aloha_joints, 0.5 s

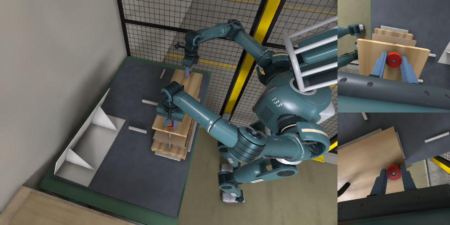R joints 110 41 -94 89 -75 99 -116, 493 -208 272, 0 0 -100, -26 -97 -1, 30. L joints 121 23 -117 71 -60 88 118, 547 152 273, 0 1 -100, 98 -21 0, 32. Torso joints 368. Base. Camera 500 631 985, 7 -60 -79, -99 -13 1
[2.104, 0.398, -2.037, 1.232, -1.039, 1.529, 2.061, 0.29, 1.925, 0.713, -1.648, 1.548, -1.304, 1.727, -2.031, 0.28, 0.368, 0.000, 0.000, 0.000]

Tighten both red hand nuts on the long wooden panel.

[2.036, 0.429, -1.912, 1.236, -1.135, 1.585, 1.004, 0.00, 1.983, 0.708, -1.732, 1.551, -1.265, 1.683, -0.948, 0.00, 0.368, 0.000, 0.000, 0.000]
